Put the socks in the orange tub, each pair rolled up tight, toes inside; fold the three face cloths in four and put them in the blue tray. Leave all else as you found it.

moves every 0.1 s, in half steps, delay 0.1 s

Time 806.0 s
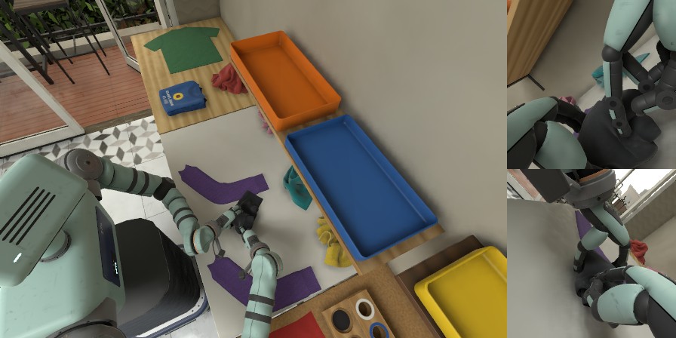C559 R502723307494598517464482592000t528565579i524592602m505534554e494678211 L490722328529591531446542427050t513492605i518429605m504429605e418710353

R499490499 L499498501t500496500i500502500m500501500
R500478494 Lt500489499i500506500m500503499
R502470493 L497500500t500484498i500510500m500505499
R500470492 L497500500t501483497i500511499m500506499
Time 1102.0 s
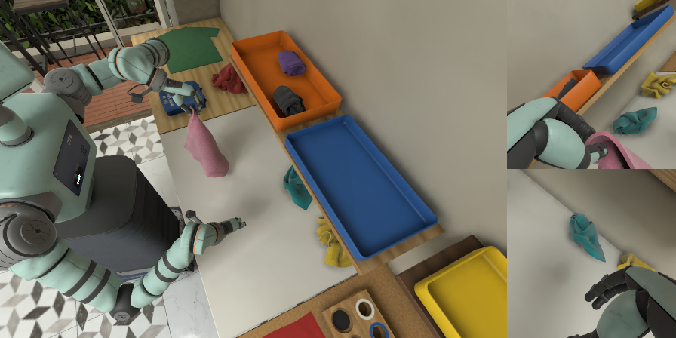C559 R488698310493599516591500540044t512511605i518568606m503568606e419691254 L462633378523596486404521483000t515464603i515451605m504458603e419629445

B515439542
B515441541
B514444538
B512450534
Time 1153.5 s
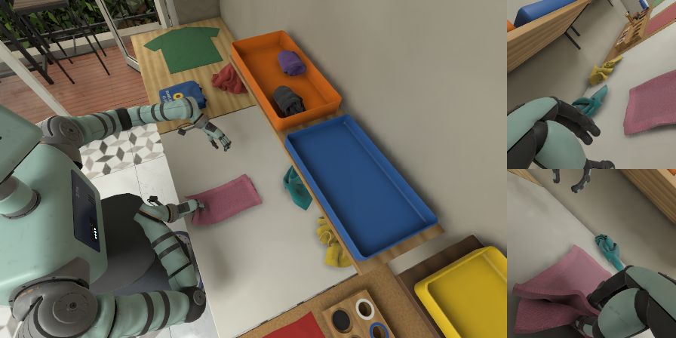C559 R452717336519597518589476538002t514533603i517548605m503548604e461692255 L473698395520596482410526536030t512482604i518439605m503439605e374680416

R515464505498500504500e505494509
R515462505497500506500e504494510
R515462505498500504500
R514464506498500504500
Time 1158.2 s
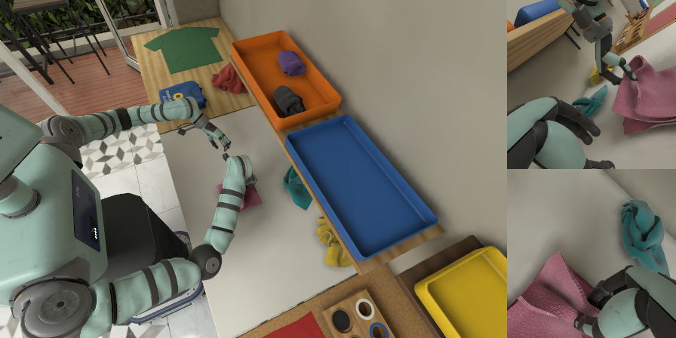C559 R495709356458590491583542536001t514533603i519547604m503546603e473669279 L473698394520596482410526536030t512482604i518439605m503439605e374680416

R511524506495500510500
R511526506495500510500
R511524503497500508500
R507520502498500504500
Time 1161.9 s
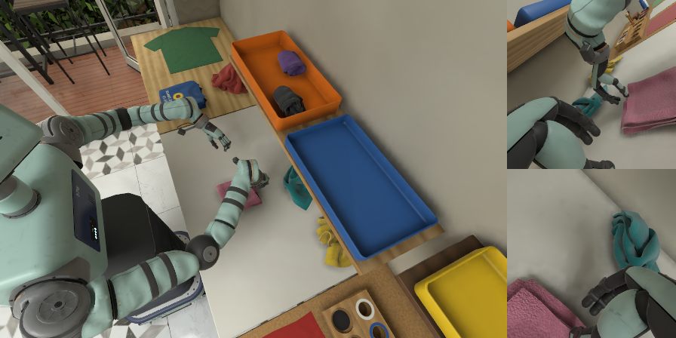C559 R509718362472596497588527539025t512520605i518558606m503558605e471666285 L473698395520596482410526536030t512482604i518439605m503439605e374680416

R513482505506500489500
R511474503506500486500t500499500i500501500
R510470502508500485500
R510470502506500486500
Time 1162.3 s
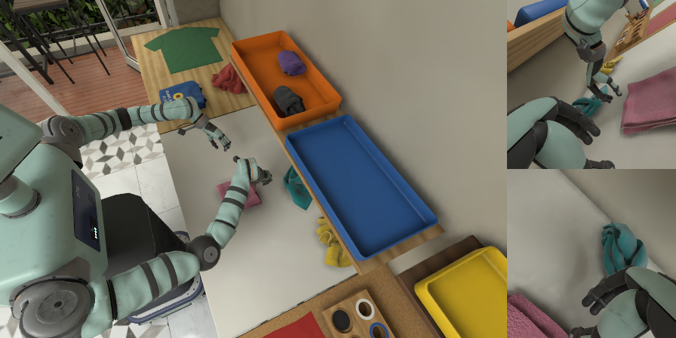C559 R513715363481598500590518540027t512520605i518559606m503559605e472665284 L473698395520596482410526536030t512482604i518439605m503439605e374680416

R506480500503500492500
hold
hold
R470492484506500492500t500498500i500501500m500502500
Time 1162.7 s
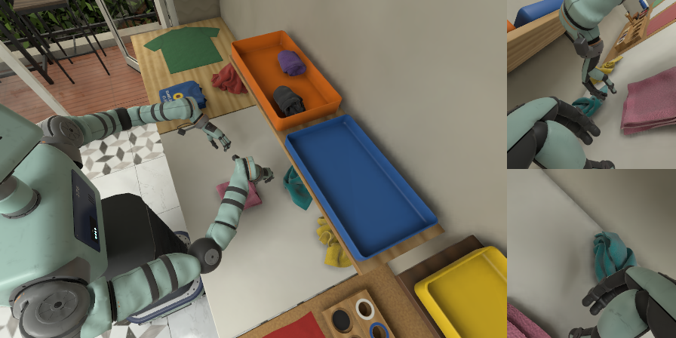C559 R514712364486599502591512540027t512519605i518560606m503559605e473665283 L473698394520596482410526536030t512482604i518439605m503439605e374680416

R443488470509502483500e506544438
R434486463511502479500t500494500i500506500m500506500
R432488464509500481500t501498500i500502500m500501500
R436494469508500485500t501494500i500506500m500506500
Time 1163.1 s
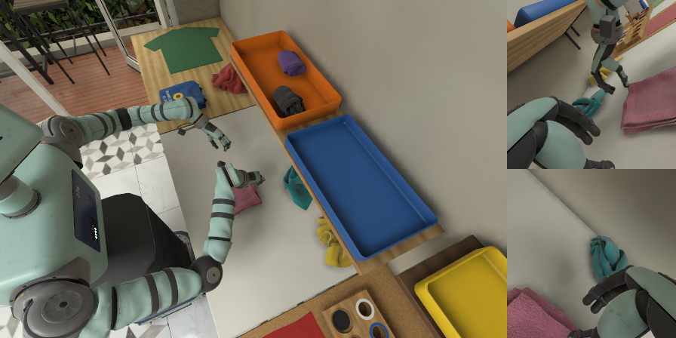C559 R503710359498600509592498539034t512516605i518563606m503563605e473673272 L473698394520596482410526536030t512482604i518439605m503439605e374680416

R445500472506500486500t500499500i500501500m500501500
R446504473505500487500t500495500i500505500m500505500
R445504472505500487500t500499500i500501500m500501500
R445504472505500487500t500495500i500505500m500505500e481526476
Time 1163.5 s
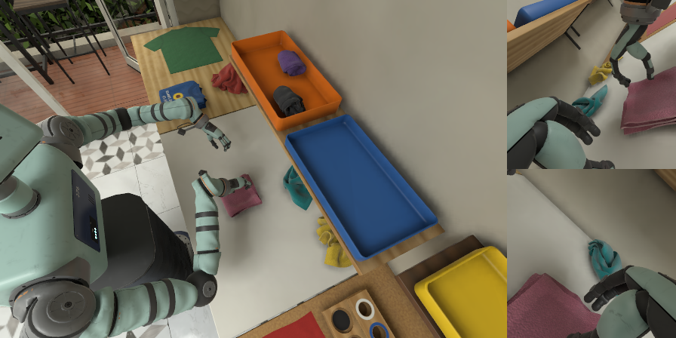C559 R491710354509599514591486539041t513513605i518567606m503567606e469682264 L473698395520596482410526536030t512482604i518439605m503439605e374680416

R449504474503500489500e483524478
R459512478505500490500e484522482
R470522484503500492500e485518484
R474524486503500492500e486514488
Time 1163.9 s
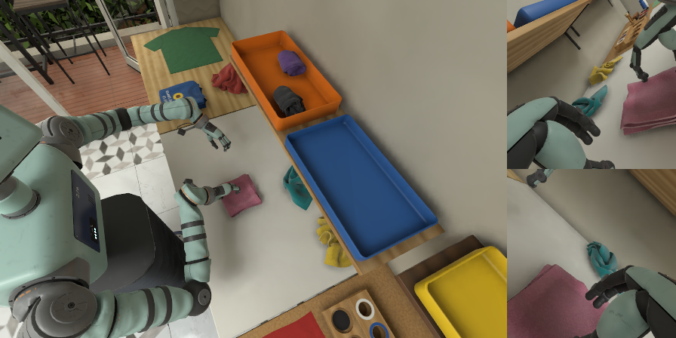C559 R481713349518597518589477538049t513509605i518570606m503570605e465688259 L473698394520596482410526536030t512482604i518439605m503439605e374680416

R475524488503500492500e486512488
R485522492e493508493
R494520497i500499500
R500520497
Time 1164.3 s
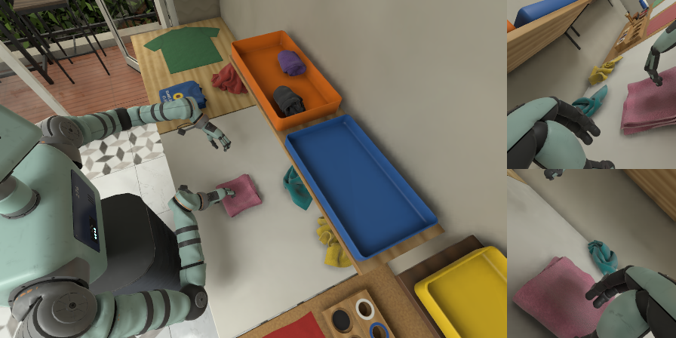C559 R477718347522596519588472538049t513509605i518570606m503570605e462690256 L473698394520596482410526536030t512482604i518439605m503439605e374680416

R500520497
R499518499
R499516499
hold
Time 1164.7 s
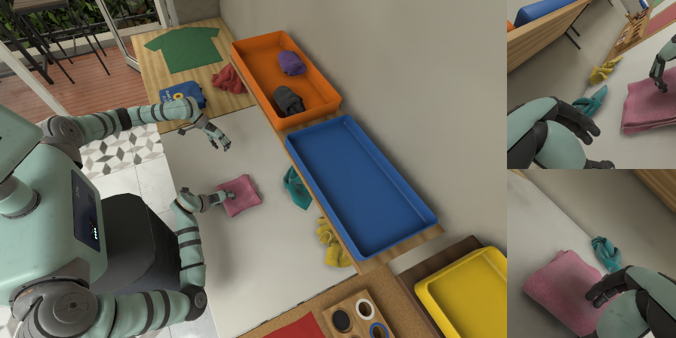C559 R478723347522596519588472538049t513508605i518570606m503570605e462691256 L473698394520596482410526536030t512482604i518439605m503439605e374680416

R500502497
Rm501499500
hold
Rt500502500i500498500m500497500
R503502500t500503500i500499500m500499500
R506502500t500509499i499495499m500497499
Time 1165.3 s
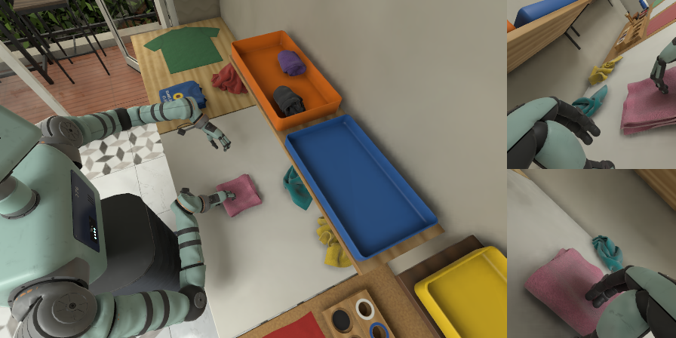C559 R478724347521596519588473538048t513509605i518569606m504570606e462691256 L473698394520596482410526536030t512482604i518439605m503439605e374680416

R506504500t501517498i499490499m500494499
R507504502501500499500t501517497i500489498m500494499
R506500500503500494500t501517496i500487498m500492499
R501498499503500492500t501516496i500487497m500491499
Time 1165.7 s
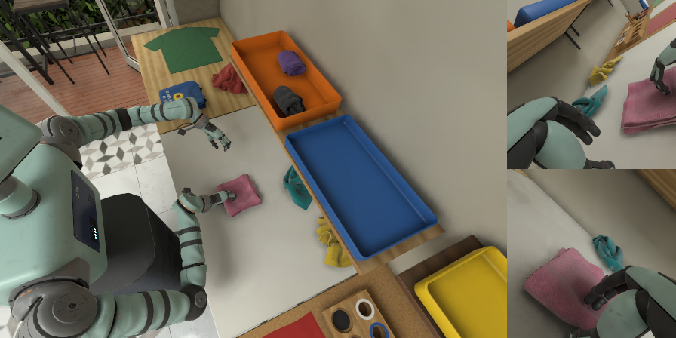C559 R479725348522596519588472538029t513522603i517562605m504565604e462691256 L473698395520596482410526536030t512482604i518439605m503439605e374680416

R501500499505500490500i500489498m500491499
R503500500505500490500t501510497i500490498m500492499e506496500
R503500500505500490500t501509497i500491498m500493499
R504500499505500490500i499491498m500494499
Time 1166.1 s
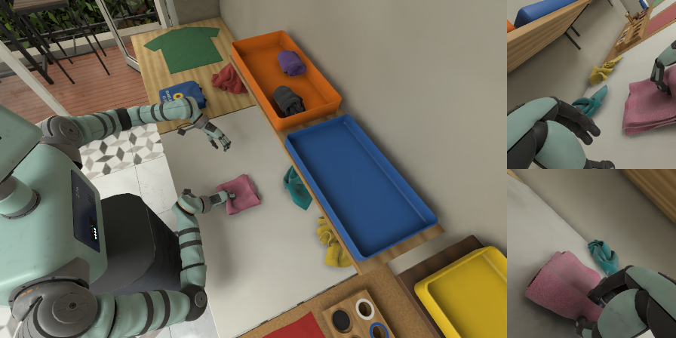C559 R480725349529593522586465537011t514532601i518554604m504557604e462691256 L473698394520596482410526536030t512482604i518439605m503439605e374680416

R503500497505500490500t501510497i499491497m500494499
R501500499505500487500i499491497
R503500497506502486500t501511496i500490497m500494499
R503500497508502485500t501511496i500489497
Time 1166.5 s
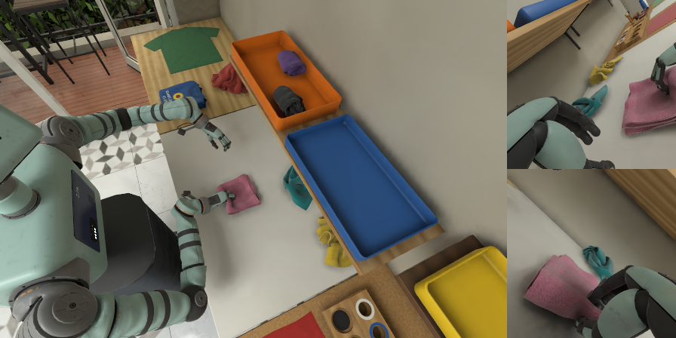C559 R481724349536590525583456536008t514533602i517553604m503554604e462691256 L473698394520596482410526536030t512482604i518439605m503439605e374680416

R501500499508500485500t501512495m500494498
R501500499506500486500i500488496m500493498
R501500499503500492500t501512496
hold
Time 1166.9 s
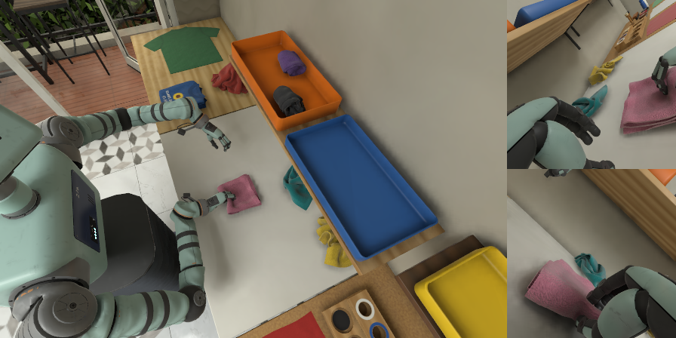C559 R482725349546584530578446533007t514533602i518553605m503553605e461692256 L473698394520596482410526536030t512482604i518439605m503439605e374680416

Rt500510497i499490497
Rt500509497m500495498
Rt500507498i499491497
Rt500505499i500493498m500496499
R500496497t500510497i500490497m501494498
R501496499t501514494i500487495m501493497
R501496499t501515494i500486495m501492497
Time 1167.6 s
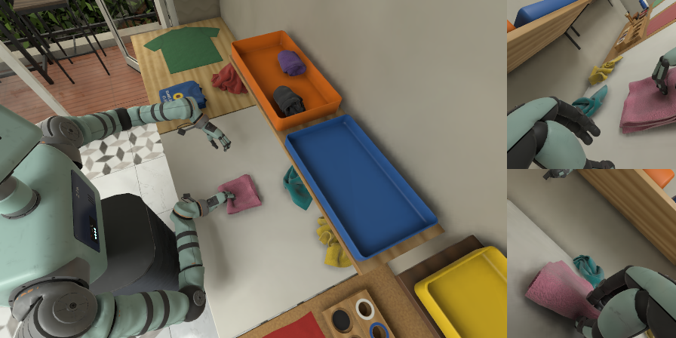C559 R482724349547583530577445533008t514533603i517553605m503553605e461692256 L473698394520596482410526536030t512482604i518439605m503439605e374680416

R501494499m500492497
R501494499e508492503
hold
hold
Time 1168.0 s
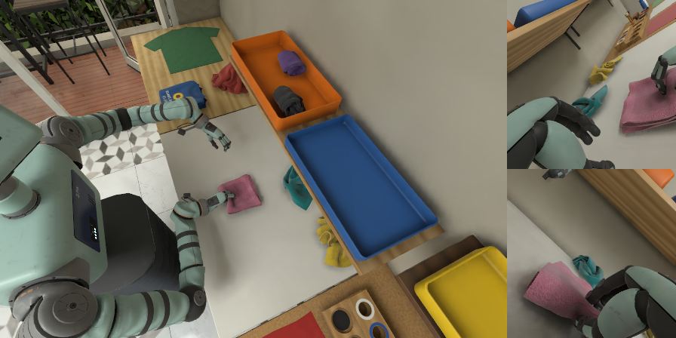C559 R482724349547583530577445533006t515533602i518552605m504552605e462691256 L473698394520596482410526536030t512482604i518439605m503439605e374680416

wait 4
R501500499
hold
R499498499
hold
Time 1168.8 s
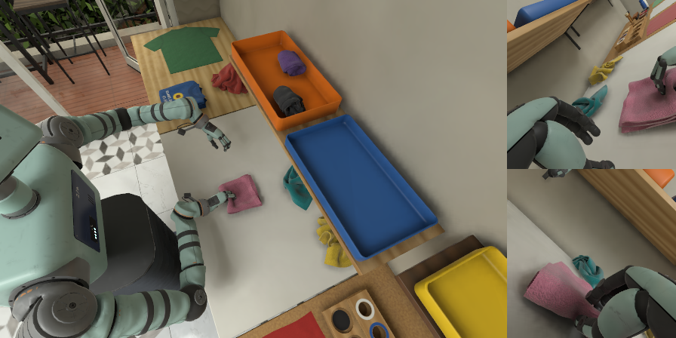C559 R482724349547583530577445533006t515533603i518552605m503552605e462691256 L473698394520596482410526536030t512482604i518439605m503439605e374680416

hold
R501486499503500497500
R504472499503500494500
R506466497
R507466496502500496500
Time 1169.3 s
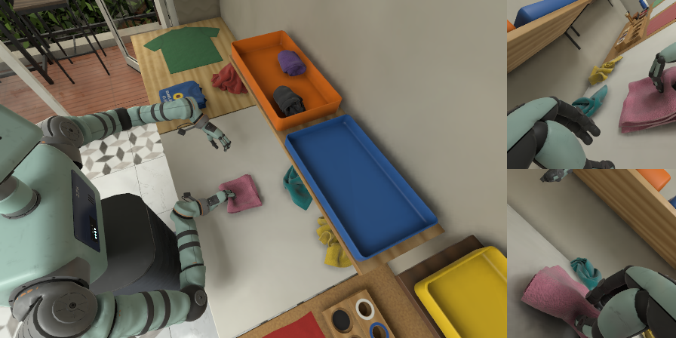C559 R483721350548582531576443532006t515533602i518552605m503552605e462691256 L473698394520596482410526536030t512482604i518439605m503439605e374680416

R504466496503500494500
R504464496505500493500
R509456495503500492500e514486498
R512448492500502492500e519484497
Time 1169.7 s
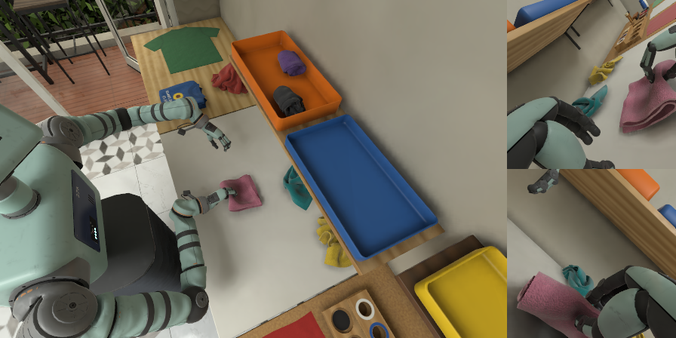C559 R484714349551580532574440531006t515533602i518552605m503552605e463690255 L473698394520596482410526536030t512482604i518439605m503439605e374680416

R515446489502502493500e516486496
R515446489503502492500e516486494
R513444491503500492500
R513444491503500492500
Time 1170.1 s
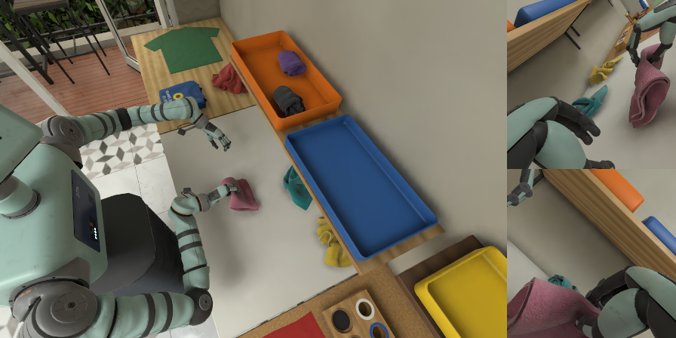C559 R488703348556576533571436530006t515533602i519553605m503552605e467687254 L473698394520596482410526536030t512482604i518439605m503439605e374680416

R515446484503502492500
R515446478502502490500
R517444477502502490500i498486495e519480485
R517446477502502493500e522478485
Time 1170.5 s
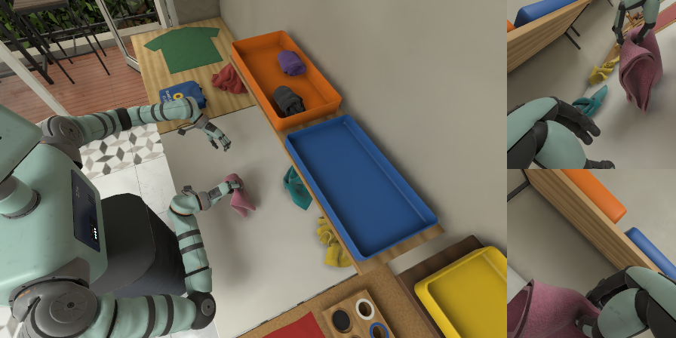C559 R491692345560572533567431528006t515534602i519553605m503552605e470684251 L473698395520596482410526536030t512482604i518439605m503439605e374680416

R517446477502502493500e518480484
R512450478503500492500t501514494e515482484
R508466485i500485495
hold
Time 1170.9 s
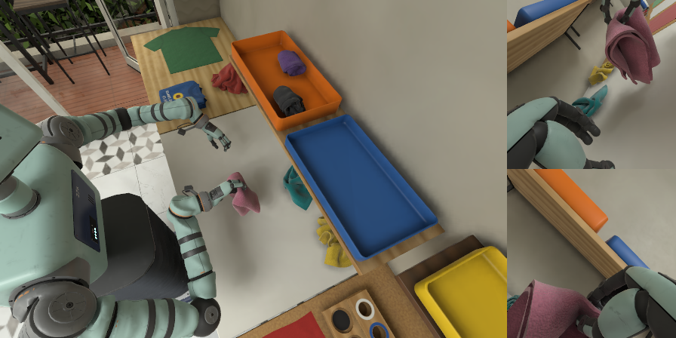C559 R495680340564568534563427527006t514534602i517553605m503552605e473680248 L473698394520596482410526536030t512482604i518439605m503439605e374680416

hold
Rt501515494i500485494m501492497
hold
hold
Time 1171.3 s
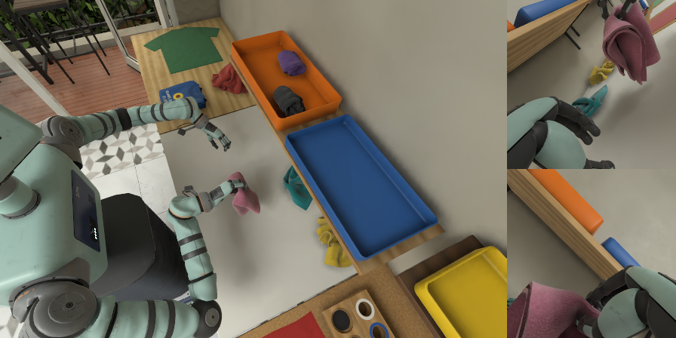C559 R495679340565568534563427527006t514534602i517553606m503552605e474679247 L473698394520596482410526536030t512482604i518439605m503439605e374680416

hold
hold
hold
hold
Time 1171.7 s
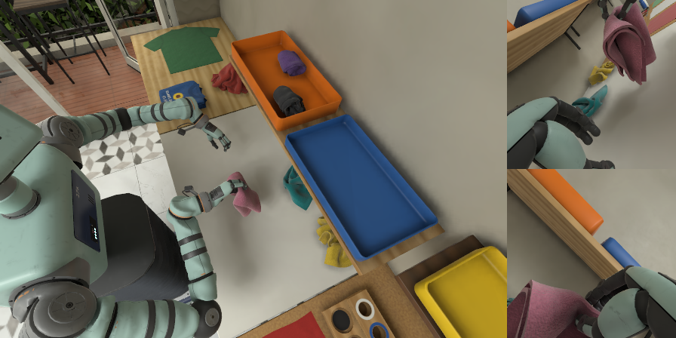C559 R495679340565568534563427527006t515534602i518552606m504552606e474679247 L473698394520596482410526536030t512482604i518439605m503439605e374680416

hold
hold
hold
hold
